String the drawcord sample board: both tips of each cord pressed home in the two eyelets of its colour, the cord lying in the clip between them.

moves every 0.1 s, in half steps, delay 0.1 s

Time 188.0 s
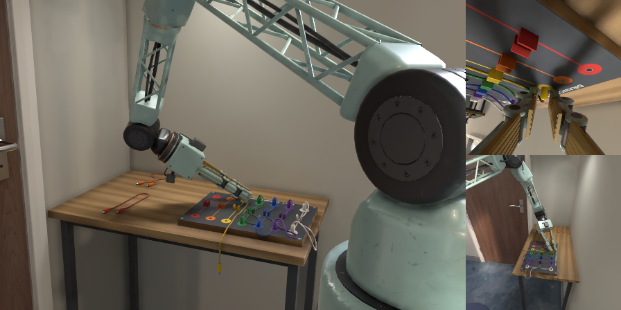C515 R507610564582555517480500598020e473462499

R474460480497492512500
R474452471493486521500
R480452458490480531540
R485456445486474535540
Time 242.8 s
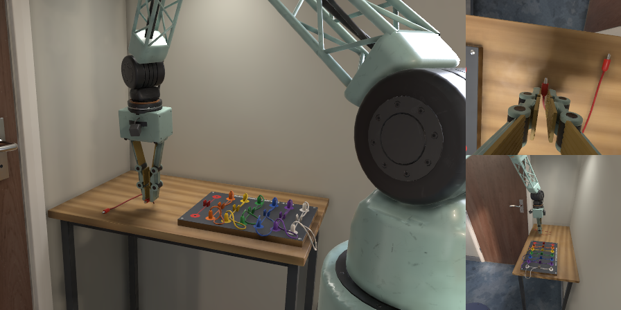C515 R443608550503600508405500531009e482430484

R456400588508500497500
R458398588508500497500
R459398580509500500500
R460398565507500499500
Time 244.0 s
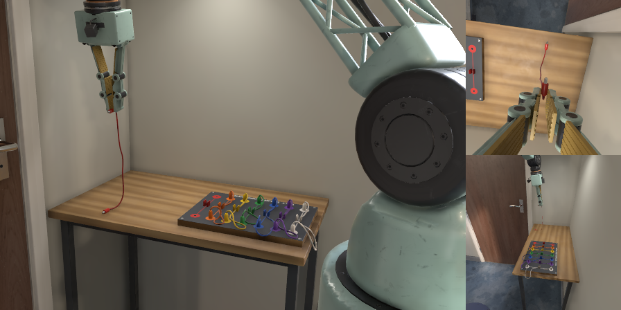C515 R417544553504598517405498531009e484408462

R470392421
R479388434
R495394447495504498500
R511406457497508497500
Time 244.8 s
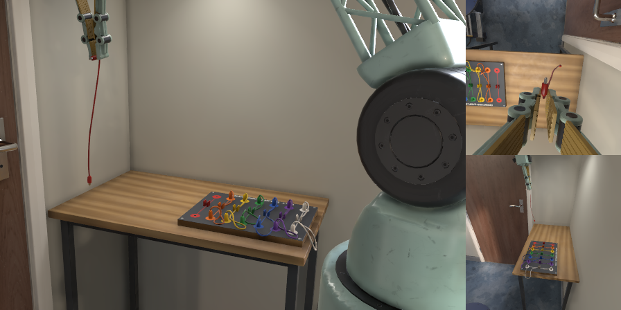C515 R417510530506598517408499539009e493389438

R576524442505530494500
R587548438505534494500
R593578435506538492500
R598598434505538489500
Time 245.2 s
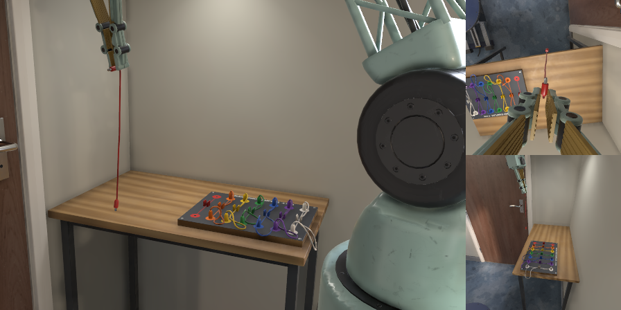C515 R434517516513597521420498560009e500382429

R593610445503536488500
R587612458502534490500
R580608474502530490500
R574604492505528489500
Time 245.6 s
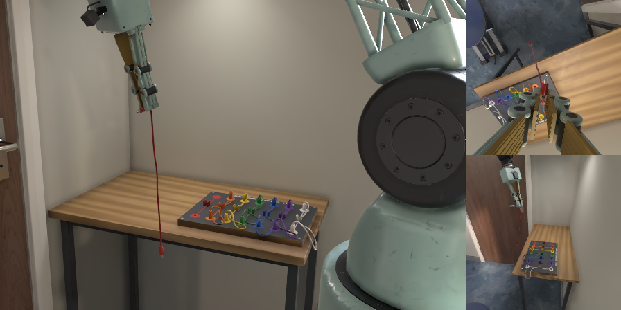C515 R453539506524595520438499578009e500381428

R567592522509526484500
R563582550513526477500
R556576576515524472500
R549576590517520468500
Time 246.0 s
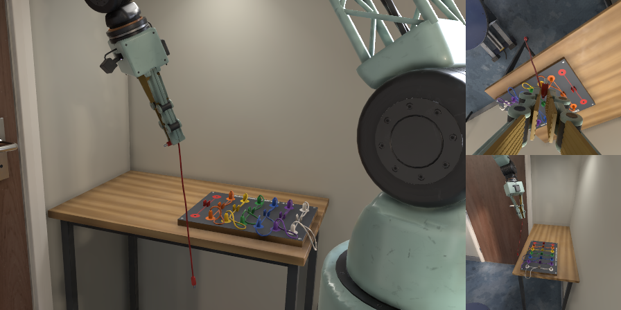C515 R467558511538590519454501589009e492390439

R542574596517516468500
R535572597516512470500
R532568595516510470500
R529568592515510472500
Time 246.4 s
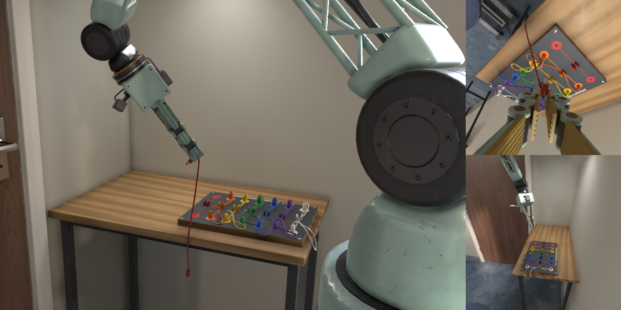C515 R476573530558579519466502594009e478410459

R530568590515510472500
R530568590512508473500
R528566589512506473500
R527564587512506474500
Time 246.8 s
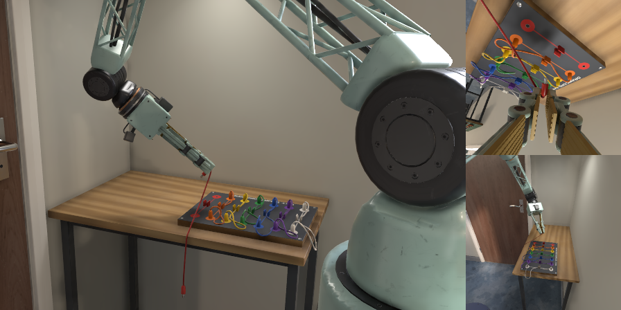C515 R482587549574565517476502597009e468435477

R529562587512504474500
R526558580509500480500
R520548568507498484500
R515532549505494489500
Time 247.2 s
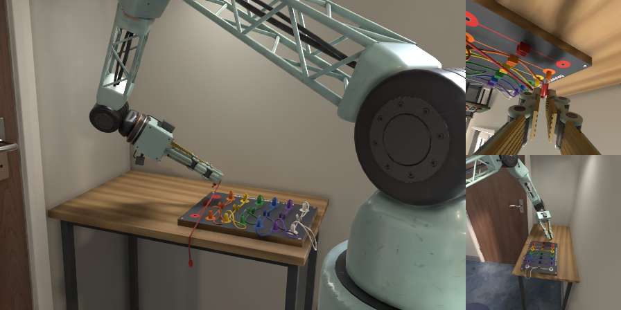C515 R487599565584552515482501598009e464461492

R509522535503494493500
R503510517
hold
R500500500
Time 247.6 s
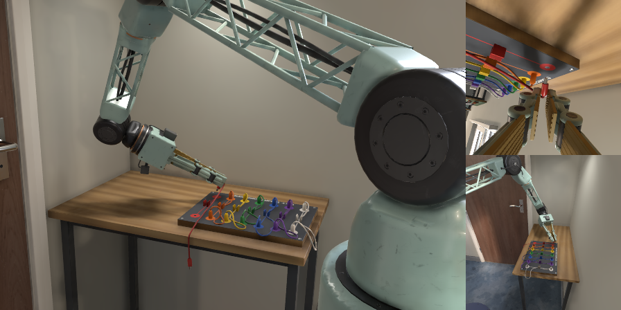C515 R489603571586548518480500598009e463472496

hold
hold
hold
hold
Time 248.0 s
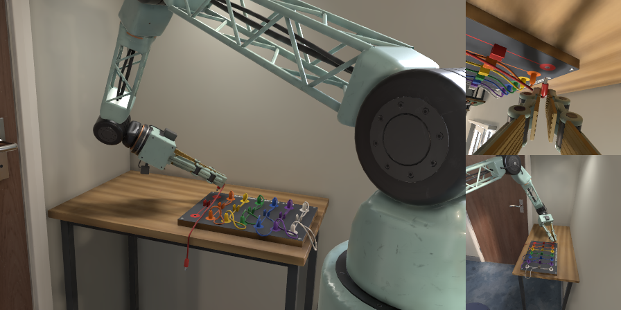C515 R489603571586548518479500598009e463471496

hold
hold
hold
hold
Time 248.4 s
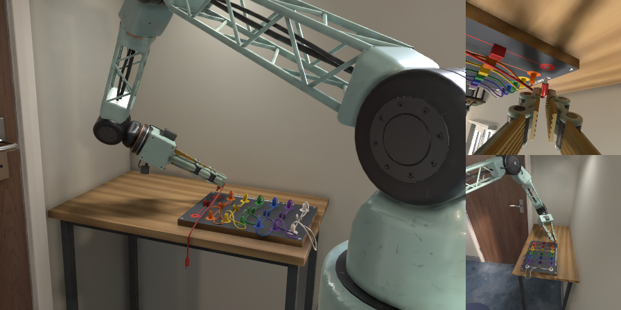C515 R489603571586548518479500598009e463471496

hold
hold
hold
hold
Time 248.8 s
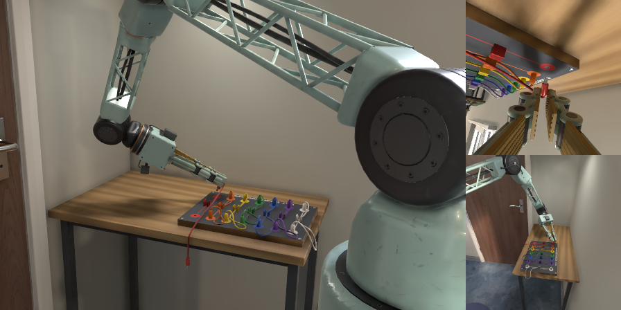C515 R489603571586548518479500598009e463471496

hold
hold
hold
hold
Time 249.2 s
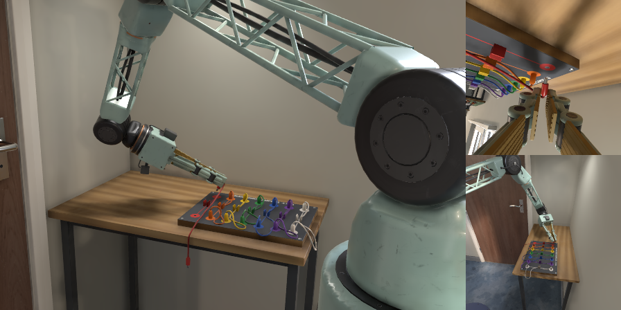C515 R489603571586548518479500598009e463471496

hold
R500502500501500498500
R500514500502500496500
R500524500503500493500
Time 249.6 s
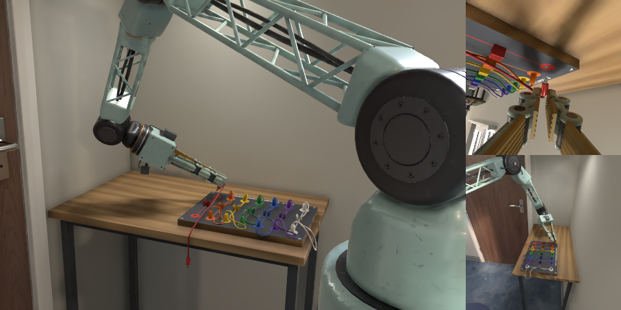C515 R489603571586548518479500598009e463471496

R500524500
R500516500
R498510499500500500500
R496510498
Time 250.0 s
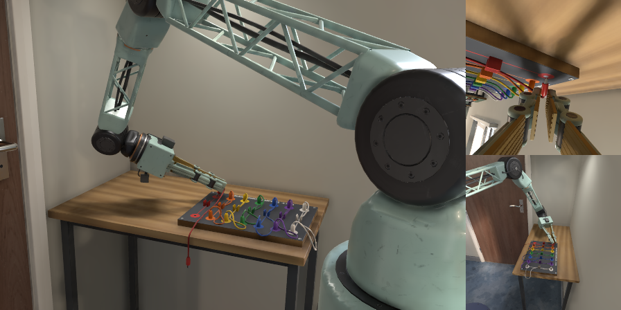C515 R489607571587545519479499598009e461477497

hold
R496504500501498503507
hold
hold
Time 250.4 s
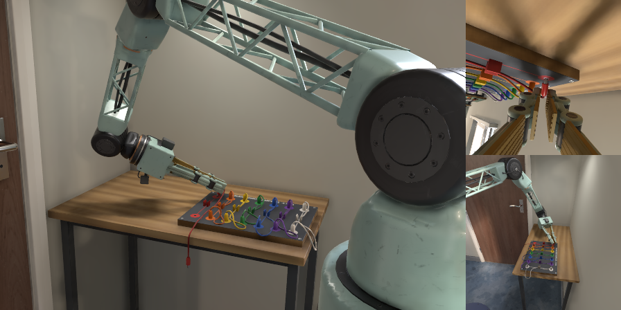C515 R489608571587544519479499598010e461478497

R496504500
R492504499
R489504500
R487504499
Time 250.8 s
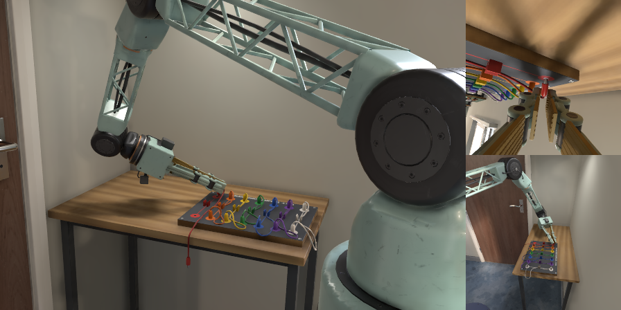C515 R488608571588544519479499598010e461478497

R487504499
R487504499
R489504500
R492504499499500502490
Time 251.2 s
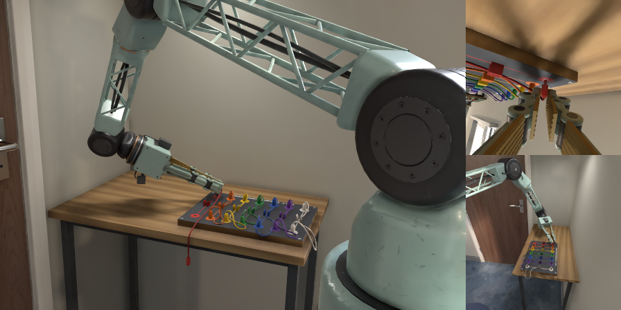C515 R486608570588545519479499598010e460479496

hold
hold
hold
hold
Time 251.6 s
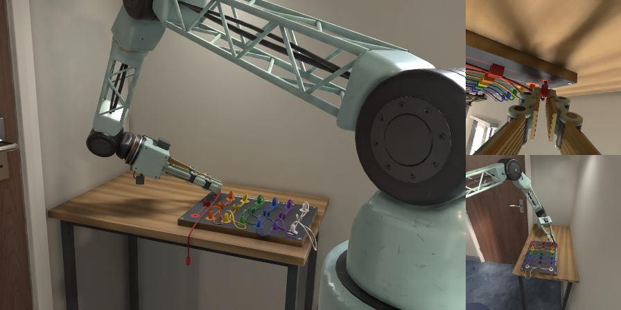C515 R486608570588544519479500598009e459479496

hold
R502506501498502510500
R505512502496502518500
R505516502
R504520502498500510500
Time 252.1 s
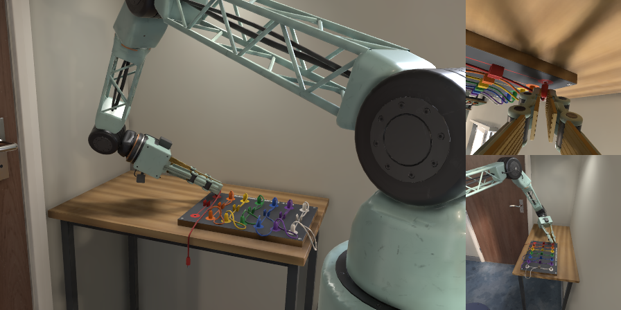C515 R486608570586549518480500598009e461476497

hold
hold
hold
hold
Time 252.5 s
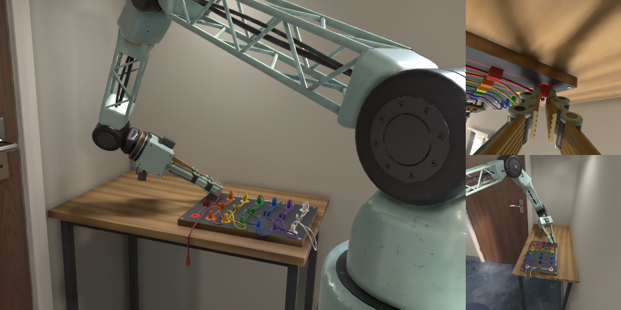C515 R487610570584552517480500598009e462475497

hold
R500502500
hold
hold
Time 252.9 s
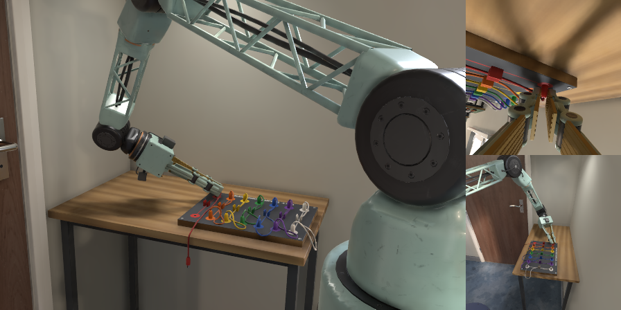C515 R487610570584552517480500598009e462475497

R499502502500500500500
R500500500
hold
R500500500501498503500
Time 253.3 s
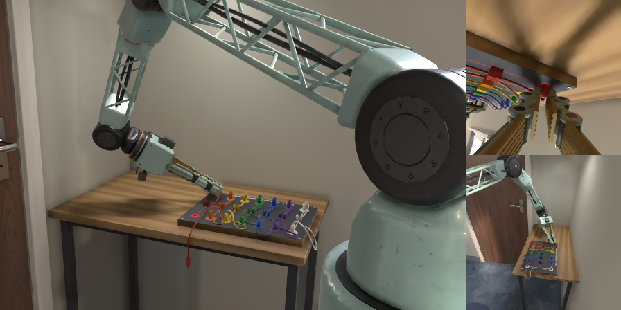C515 R487610570584552517480500598009e462475497

hold
hold
hold
hold
